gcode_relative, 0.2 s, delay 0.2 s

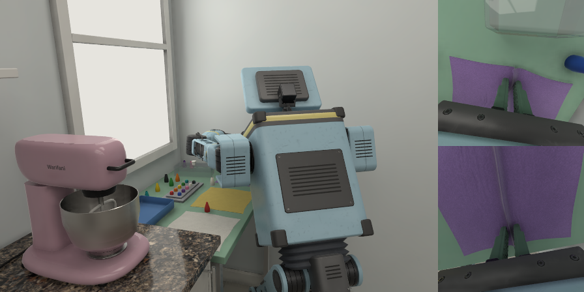R 538 -2 13, 0 0 -100, 86 -52 0, 12. L 638 154 13, 0 0 -100, 85 -52 0, 11. Base. Camera -1064 485 609, 96 -17 -24, -18 -98 -3

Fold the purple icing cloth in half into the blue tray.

T1 G91 G1 X-0.2 Y0.4 Z1.5 A0.0 B0.0 C0.0 S5.6
T2 G91 G1 X-0.1 Y-0.2 Z1.5 A0.0 B0.0 C0.0 S5.7
